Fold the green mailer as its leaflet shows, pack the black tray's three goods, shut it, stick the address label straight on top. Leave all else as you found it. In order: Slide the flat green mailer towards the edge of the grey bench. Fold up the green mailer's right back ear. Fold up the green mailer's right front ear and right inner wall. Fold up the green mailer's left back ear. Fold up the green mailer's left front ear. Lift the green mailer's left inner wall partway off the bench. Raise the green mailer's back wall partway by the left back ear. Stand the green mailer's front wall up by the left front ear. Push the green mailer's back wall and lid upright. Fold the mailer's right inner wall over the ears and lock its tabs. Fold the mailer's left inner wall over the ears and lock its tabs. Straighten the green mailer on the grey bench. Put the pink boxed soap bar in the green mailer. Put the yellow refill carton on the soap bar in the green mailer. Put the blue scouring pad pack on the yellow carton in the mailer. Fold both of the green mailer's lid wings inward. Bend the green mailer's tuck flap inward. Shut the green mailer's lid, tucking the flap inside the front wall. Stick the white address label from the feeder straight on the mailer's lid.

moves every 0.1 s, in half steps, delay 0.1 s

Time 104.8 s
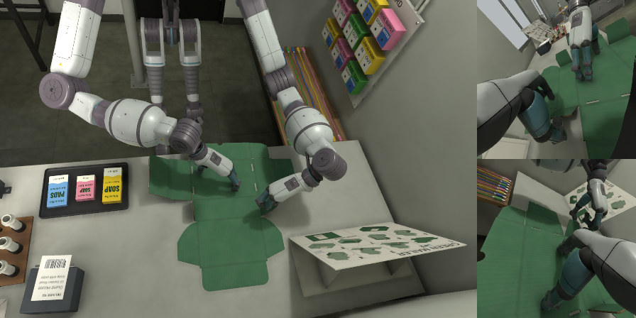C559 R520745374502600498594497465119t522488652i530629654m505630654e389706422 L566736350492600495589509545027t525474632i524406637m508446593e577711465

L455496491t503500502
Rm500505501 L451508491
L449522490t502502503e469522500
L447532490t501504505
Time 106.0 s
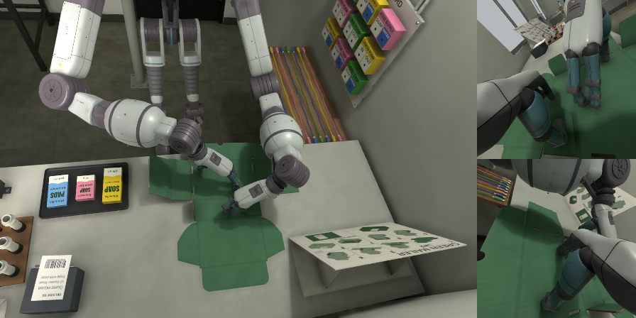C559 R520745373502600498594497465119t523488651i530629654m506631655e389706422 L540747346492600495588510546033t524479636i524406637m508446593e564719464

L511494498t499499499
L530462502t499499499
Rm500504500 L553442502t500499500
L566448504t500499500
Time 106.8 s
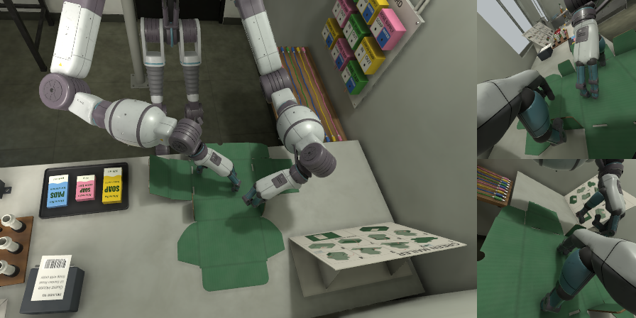C559 R520745373502600498594497465119t523488651i530629654m506631654e389706422 L556728349491599494588510546031t523477635i524406637m508446593e573713464

L537508593e526540578
Rt501504501 L534520602
L526530601
L520540599
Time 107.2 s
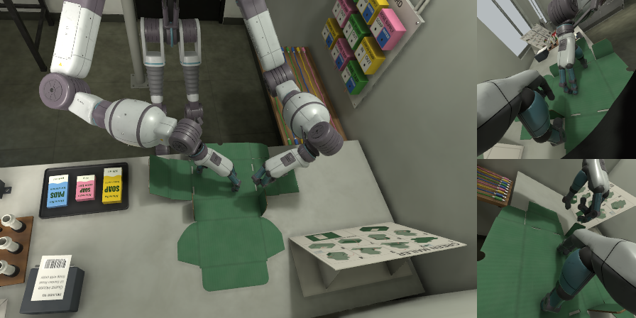C559 R520745373502600498594497465119t522488651i530629654m506631654e389706422 L563728369492599494588510546031t523477635i524406637m508446593e579719478

Rm499504501 L516544599
L516544601e507536601
L518546601
L516546601
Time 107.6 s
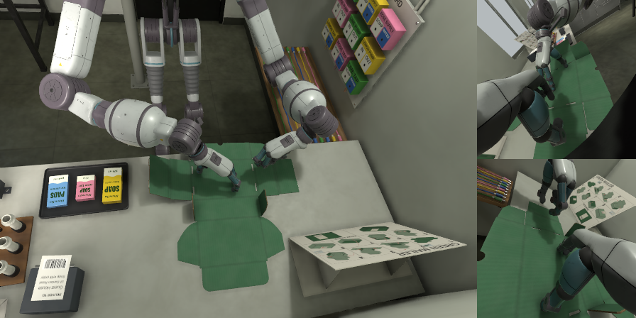C559 R520745373502600498594497465119t522487651i530629654m506630654e389706422 L567736391492599494588510546031t523477635i524406637m508446593e583727500

L510548575
L503554535
L497554506
Rm500503500 L497548495e484510507
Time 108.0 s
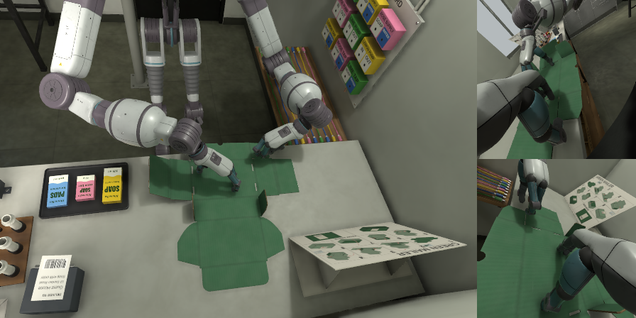C559 R520745374502600498594497465119t522488651i530629654m505631654e389706422 L568746404491599494588510546031t523477635i524406637m508446593e583731517

L501534494
hold
L502508498
hold
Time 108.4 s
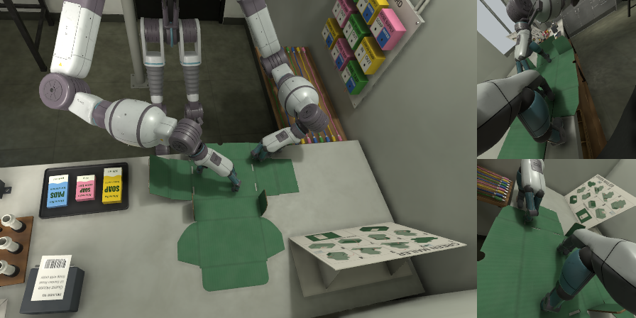C559 R520745373502600498594497465119t522488651i530629654m506631654e389706422 L567750404492600495588510546030t523476634i524406637m508446593e581732518

Rm500503501 Lt501501501
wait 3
Lt501502501
hold
hold
L497506495
L491502494
Rm499503502 L485502493t502501501
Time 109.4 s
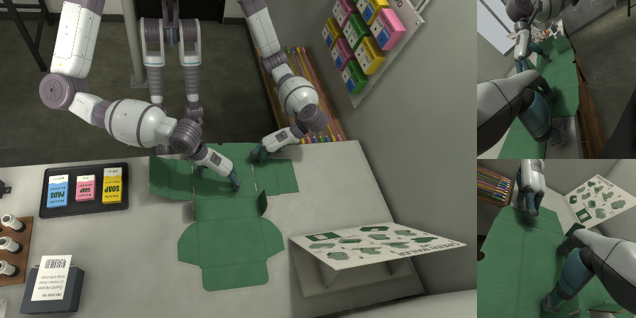C559 R520745373502600498594497465119t522488651i530629654m506631654e389706422 L567750404492600495589510546031t524478635i524406637m508446593e581732518

L483502493
L487498493
L491494496t501498499
Rm500504500 L493488495t502496498
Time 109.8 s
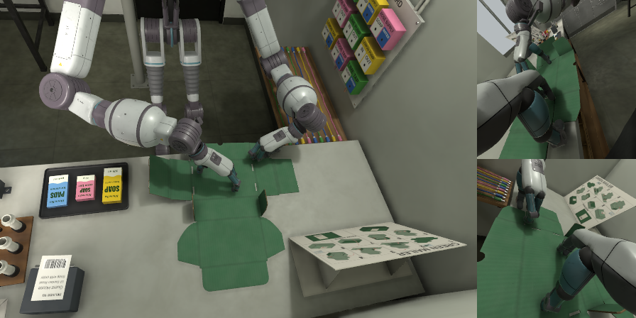C559 R521745373503600498594497465119t522487651i530629654m505630655e389706422 L565749403492600495589510546035t523481637i524406637m508446593e580732517

L493486495t502495498
L491486496t502495497
L489486496t502494497
L487486493
